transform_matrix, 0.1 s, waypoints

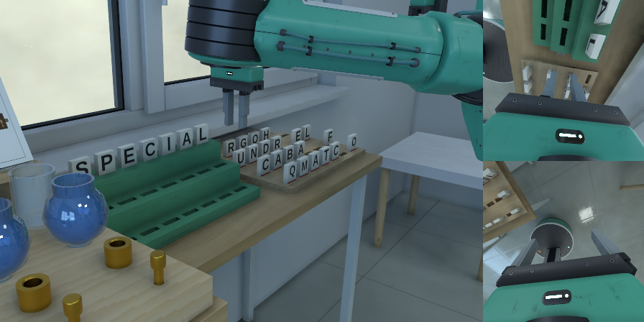R 468 -236 265, 0 0 -100, 0 -100 0, 110. L 535 361 113, 0 0 -100, 97 23 0, 28. Base. Camera -266 1002 369, 73 -60 -32, -63 -78 2
right matrix: 1.000 0.000 -0.003 0.468 0.000 -1.000 -0.001 -0.236 -0.003 0.001 -1.000 0.265; gripper: 0.110
left matrix: -0.227 0.974 0.002 0.535 0.974 0.227 0.000 0.361 0.000 0.002 -1.000 0.113; gripper: 0.028
base: 0.000 0.000 0.000

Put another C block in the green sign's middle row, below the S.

right matrix: 1.000 0.000 -0.001 0.467 0.000 -1.000 0.000 -0.237 -0.001 0.000 -1.000 0.266
left matrix: -0.219 0.976 0.003 0.521 0.976 0.219 -0.002 0.315 -0.002 0.002 -1.000 0.071
